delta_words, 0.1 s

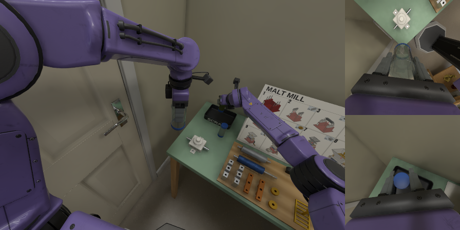R 283 511 601, 0 71 71, 100 0 0, 35. L 23 365 366, 0 100 0, 0 0 -100, 55. Base. Camera 624, 0 72 70, 100 0 0

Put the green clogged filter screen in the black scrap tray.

R down 23 close 8 L right 0 close 10 B500500500
